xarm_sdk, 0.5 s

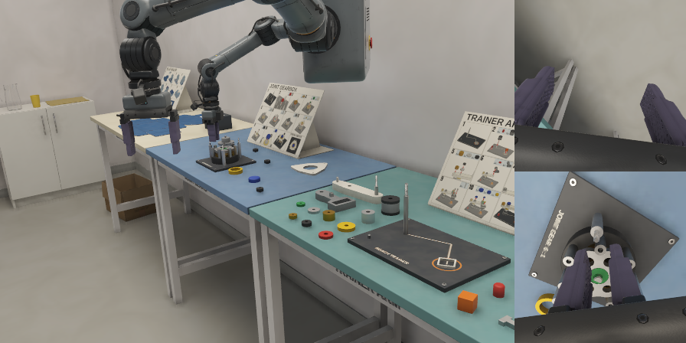R 564 -368 104, 0 0 -100, -9 -100 0, 23. L 349 600 322, 0 0 -100, 99 13 0, 94. Base. Camera -178 1623 601, 26 -92 -30, -97 -25 -7
right.set_servo_cartesian([563.5, -368.3, 103.8, 180.0, -0.1, -5.3])
right.set_gripper_position(205)
left.set_servo_cartesian([349.4, 599.6, 322.3, 180.0, -0.1, 97.7])
left.set_gripper_position(850)
base.move(0.0, 0.0, 0.0)

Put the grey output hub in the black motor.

right.set_servo_cartesian([563.1, -367.6, 129.4, 179.9, 0.0, -5.3])
left.set_servo_cartesian([349.3, 599.5, 322.0, 180.0, -0.1, 97.7])
